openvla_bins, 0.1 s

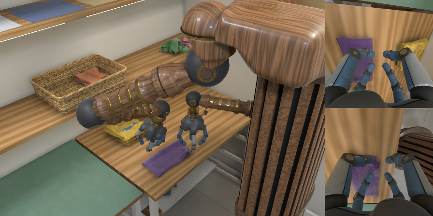R 165 190 1727, 3 83 55, 2 55 -83, 60, tips 0 -40 179, 40 0 179, 0 40 179, -40 0 179. L -74 184 1644, -25 64 73, -97 -17 -18, 40, tips 0 30 179, 30 0 179, 0 -30 179, -30 0 179. Base. Camera 1196, -3 -83 -55

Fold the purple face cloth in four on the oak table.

130 133 129 128 128 128 79 128 128 128 128 128 128 128 128 128 128 128 128 128 128 128 128 128 128 53 128 128 128 128 128 128 128 128 128 128 128 128 128 128 128
